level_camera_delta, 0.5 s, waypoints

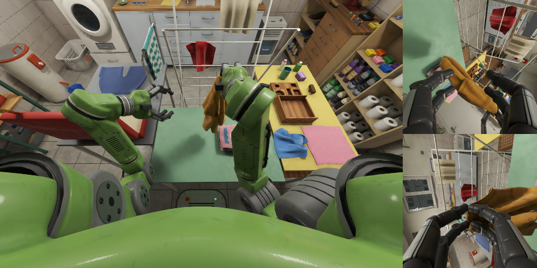R 90 318 390, 0 47 88, 0 88 -47, 0, tips 19 -9 145, 18 5 144, -18 8 144, -18 -7 145. L -134 407 355, 58 57 58, 7 -74 66, 59, tips 18 38 147, 18 -37 147, -18 -37 147, -18 37 147. Base. Head 0 62. Camera 1598, 0 88 47, 100 0 0

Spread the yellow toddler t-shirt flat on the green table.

R484501521498516527500t500522487i500472482m500470481r500532480 L506514518514485521501t500500500i500500500m500500500r500500500 B500500500
